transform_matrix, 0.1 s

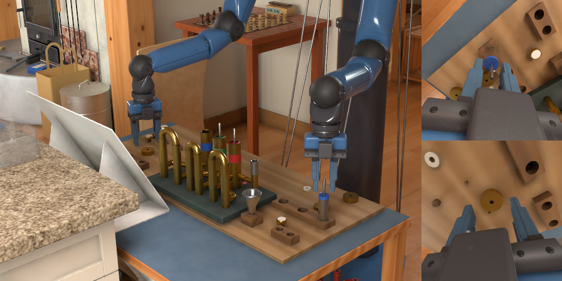R 546 -279 59, 0 0 -100, 93 -38 0, 56. L 509 378 115, 9 8 -99, 65 -76 0, 28. Base. Camera 1668 1336 829, -60 -71 -37, -75 66 -3
right matrix: 0.375 0.927 -0.004 0.546 0.927 -0.375 0.000 -0.279 -0.001 -0.004 -1.000 0.059; gripper: 0.056
left matrix: 0.750 0.655 0.093 0.509 0.650 -0.756 0.080 0.378 0.122 0.001 -0.993 0.115; gripper: 0.028
base: 0.000 0.000 0.000

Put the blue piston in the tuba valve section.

left matrix: 0.750 0.655 0.093 0.508 0.650 -0.756 0.080 0.377 0.123 0.001 -0.992 0.116; gripper: 0.000
